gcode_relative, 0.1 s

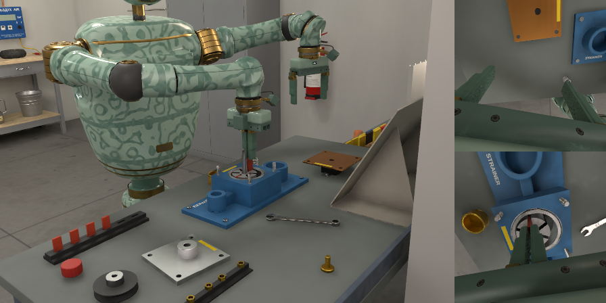R 477 68 114, 0 0 -100, 98 18 0, 4. L 420 362 212, 0 0 -100, -17 -99 0, 103. Base. Camera 1332 -673 491, -75 58 -31, 62 78 -4

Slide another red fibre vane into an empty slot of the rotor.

T1 G91 G1 X-0.4 Y0.1 Z-7.0 A0.0 B0.0 C0.0 S0.0
